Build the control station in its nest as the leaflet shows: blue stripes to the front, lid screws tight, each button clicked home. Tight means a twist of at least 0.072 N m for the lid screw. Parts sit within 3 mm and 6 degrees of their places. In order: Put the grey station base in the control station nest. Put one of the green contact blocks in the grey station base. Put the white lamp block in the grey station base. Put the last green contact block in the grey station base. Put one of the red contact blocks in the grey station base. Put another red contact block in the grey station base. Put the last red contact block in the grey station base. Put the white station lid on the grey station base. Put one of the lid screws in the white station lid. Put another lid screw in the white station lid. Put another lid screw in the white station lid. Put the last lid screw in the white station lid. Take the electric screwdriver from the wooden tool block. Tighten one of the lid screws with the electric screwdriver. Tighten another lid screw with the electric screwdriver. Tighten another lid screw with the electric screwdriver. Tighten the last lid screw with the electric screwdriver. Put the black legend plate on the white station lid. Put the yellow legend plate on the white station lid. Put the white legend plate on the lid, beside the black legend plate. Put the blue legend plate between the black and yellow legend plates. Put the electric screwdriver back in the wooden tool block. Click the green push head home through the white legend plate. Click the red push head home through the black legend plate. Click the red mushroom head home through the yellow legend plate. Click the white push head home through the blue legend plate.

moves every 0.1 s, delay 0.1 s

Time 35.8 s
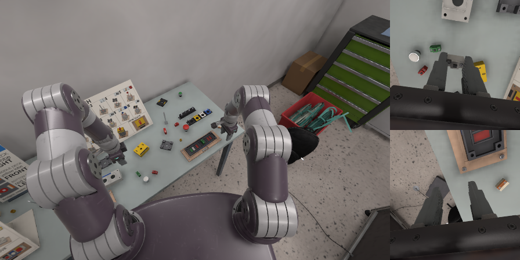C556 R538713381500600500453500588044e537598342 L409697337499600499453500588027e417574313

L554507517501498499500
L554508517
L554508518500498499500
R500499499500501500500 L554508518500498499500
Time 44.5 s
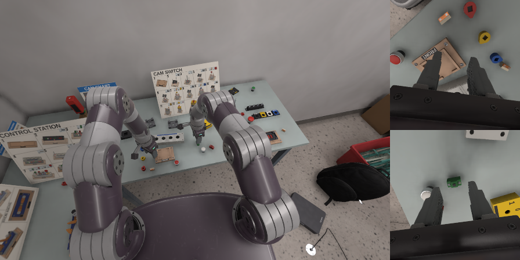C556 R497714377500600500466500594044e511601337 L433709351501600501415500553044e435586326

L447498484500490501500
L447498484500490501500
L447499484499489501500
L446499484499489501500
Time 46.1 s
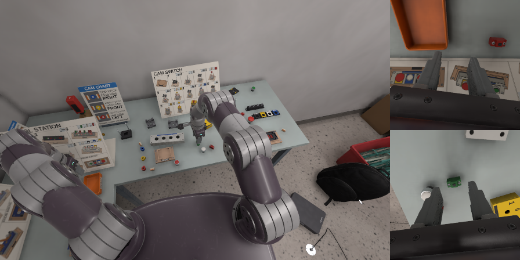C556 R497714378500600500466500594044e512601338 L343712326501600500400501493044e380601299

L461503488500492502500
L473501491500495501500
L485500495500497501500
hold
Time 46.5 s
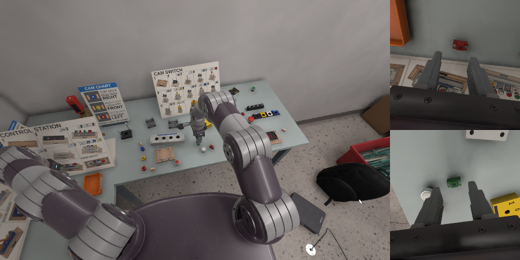C556 R497714378500600500466500594044e512601338 L327714321501600500402501482044e374613294

hold
hold
hold
hold
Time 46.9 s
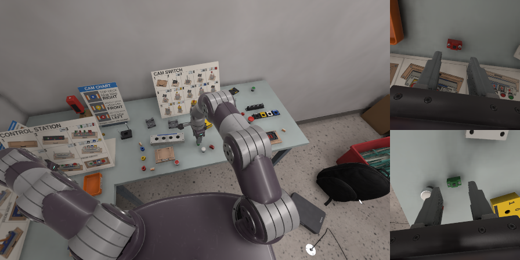C556 R497714378500600500466500594044e512601338 L325714321500600500402500481044e374615294

L502498499
R502500499
hold
hold
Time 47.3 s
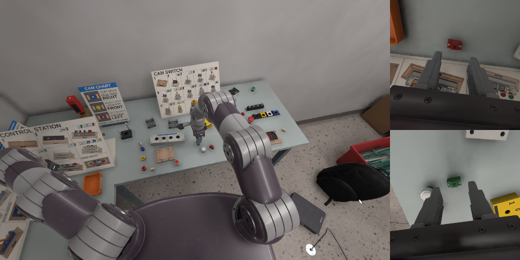C556 R498714378500600500466500594044e512601338 L325714321500600500402500481044e374614294

hold
L504507495
L506515491500499500500
L505518491
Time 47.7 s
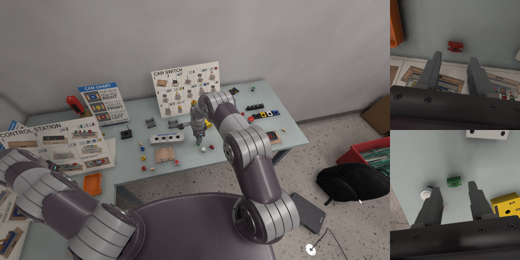C556 R498714378500600500466500594044e512601338 L326716320500600500402500481044e374615294

L502517495
L501515498
R501499500 L501512499
L502506499
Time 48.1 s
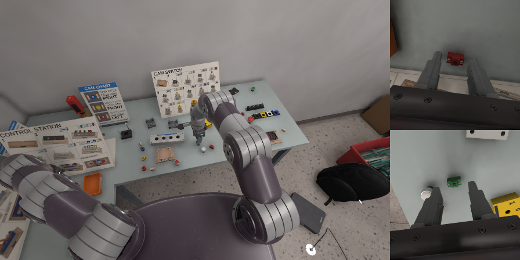C556 R498714378500600500466500594044e512601338 L327724318500600500402500480044e374621293

L501501499
hold
L502499499500500500460
L502499499500500500460
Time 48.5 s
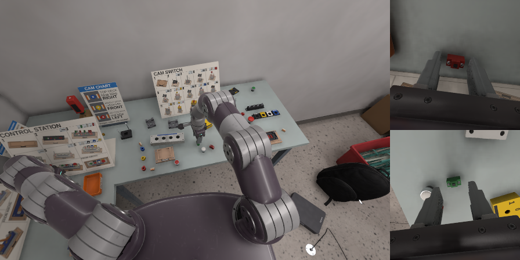C556 R498714378500600500466500594044e512601338 L326725318500600500402500480044e374623293

R501499499 L501499499500500500461
hold
hold
hold
R499508497
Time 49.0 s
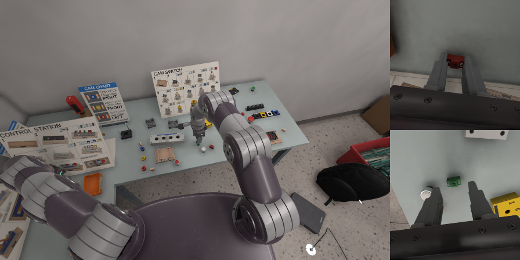C556 R497714378500600500466500594044e512601338 L326725318500600500402500480027e374623293

R498516496500499500500
R499519497
R500517499500500500500
R501515499
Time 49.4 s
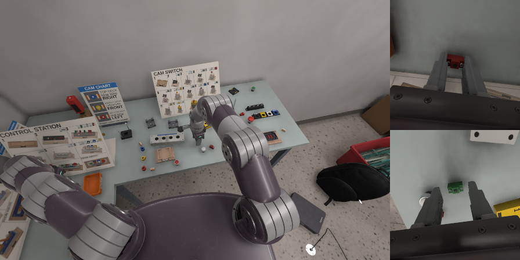C556 R497720377500600500465500594044e511606338 L326725318500600500402500480027e374623293

R501513499
hold
R501501499
hold
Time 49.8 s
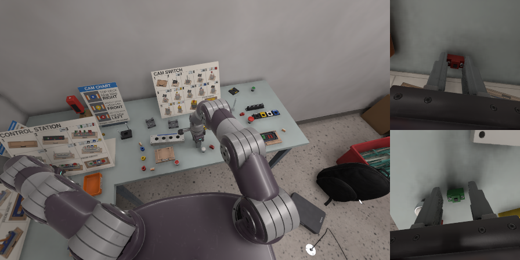C556 R497725377500600500466501594044e511611339 L326725318500600500402500480027e374623293

R501500499500500500460
R501500499500500500460
R501499499500500500461
hold
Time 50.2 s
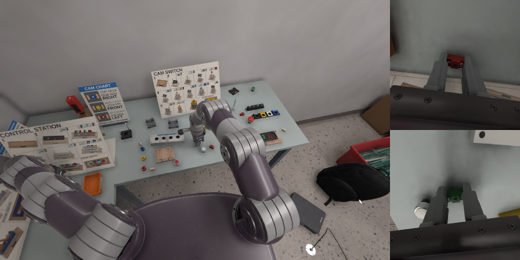C556 R497726377500600500466500594027e511611339 L326725318500600500402500480027e374623293

hold
hold
R501495499 L502495499
R501490499 L502490499
R501484499 L501483499
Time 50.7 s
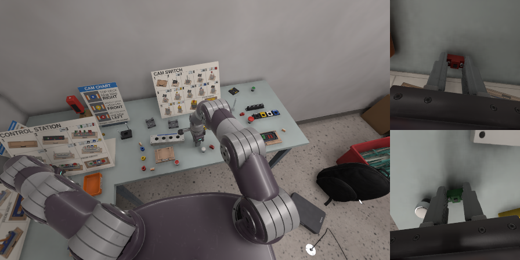C556 R497725377500600500466500594027e511610339 L327725318500600500402500480027e374622293

R504479500 L503477500500501500500
R518477503500501500500 L517476503500507500500
R533478506500502500500 L533478507500514500500
R544479508499502500500 L543478510500518500500
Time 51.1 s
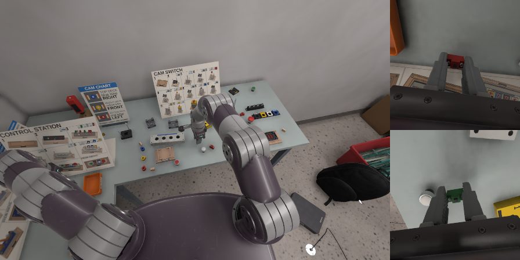C556 R500717378500600500466500594027e514603339 L329717319500600500401500484027e375612294

R550480508499503500500 L546479511500520499500
R552483507500503500500 L547481512500520499500
R553487504500503499500 L548483512500520499500
R554493502 L550485512500520499500
